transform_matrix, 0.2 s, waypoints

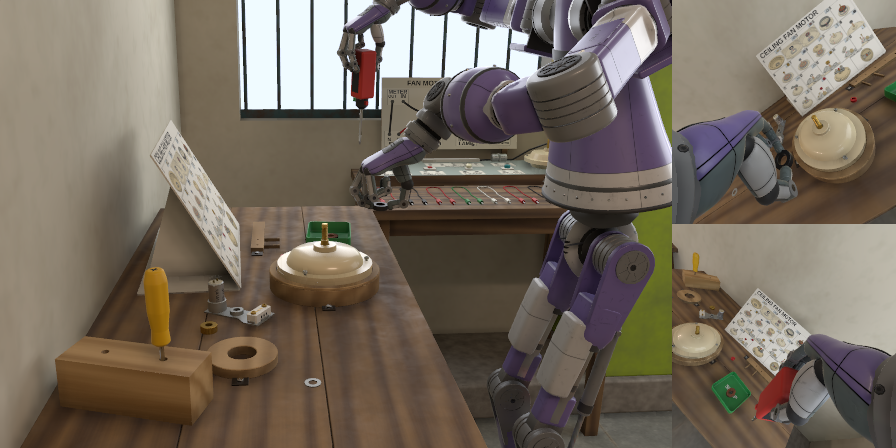R 388 -297 392, 0 0 -100, 97 24 0, 36, tips 11 14 124, 24 62 126, 6 67 125, -10 43 55. L 401 131 173, 4 0 -100, -100 2 -4, 12, tips 17 -27 107, 18 -65 108, 6 -45 63, -10 -44 56. Base. Camera 574 1307 509, -8 -95 -29, -100 8 1
right matrix: -0.244 0.970 0.001 0.388 0.970 0.244 0.001 -0.297 0.001 0.002 -1.000 0.392; gripper: 0.036; thumb: 0.011 0.014 0.124; index: 0.024 0.062 0.126; middle: 0.006 0.067 0.125; ring: -0.010 0.043 0.055
left matrix: -0.019 -0.999 0.037 0.401 -1.000 0.019 -0.003 0.131 0.002 -0.037 -0.999 0.173; gripper: 0.012; thumb: 0.017 -0.027 0.107; index: 0.018 -0.065 0.108; middle: 0.006 -0.045 0.063; ring: -0.010 -0.044 0.056
base: 0.000 0.000 0.000

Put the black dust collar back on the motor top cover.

right matrix: -0.245 0.970 0.001 0.388 0.970 0.245 0.001 -0.297 0.001 0.001 -1.000 0.394; gripper: 0.021; thumb: 0.018 0.057 0.110; index: 0.021 0.043 0.118; middle: 0.005 0.047 0.115
left matrix: -0.010 -0.999 0.032 0.438 -1.000 0.011 0.004 0.091 -0.004 -0.032 -0.999 0.172; gripper: 0.000; thumb: 0.018 -0.034 0.103; index: 0.020 -0.055 0.104
